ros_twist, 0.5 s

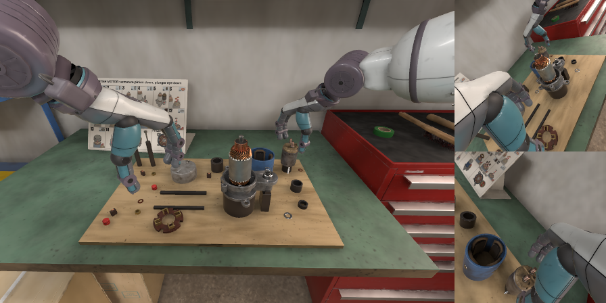R 834 -194 130, 1 0 -100, 91 42 0, 75, tips 21 11 153, 30 106 155, 6 106 154. L 567 149 205, 0 0 -100, -85 52 0, 74, tips 21 -11 153, 30 -105 155, 5 -105 154. Base. Camera 256 2 437, 86 2 -52, 2 -100 0

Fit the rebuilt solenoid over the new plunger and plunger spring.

right_twist: {linear: {x: 0.000, y: 0.001, z: -0.060}, angular: {x: -0.02, y: 0.00, z: 0.02}}
right_gripper: {position: 0.075}
right_thumb: {thumb_x: 0.000, thumb_y: 0.000, thumb_z: 0.000}
right_index: {index_x: 0.000, index_y: 0.000, index_z: 0.000}
right_middle: {middle_x: 0.000, middle_y: 0.000, middle_z: 0.000}
left_twist: {linear: {x: 0.000, y: 0.000, z: 0.000}, angular: {x: 0.00, y: 0.00, z: 0.00}}
left_gripper: {position: 0.074}
left_thumb: {thumb_x: 0.000, thumb_y: 0.000, thumb_z: 0.000}
left_index: {index_x: 0.000, index_y: 0.000, index_z: 0.000}
left_middle: {middle_x: 0.000, middle_y: 0.000, middle_z: 0.000}
cmd_vel: {linear: {x: 0.000, y: 0.000}, angular: {z: 0.000}}
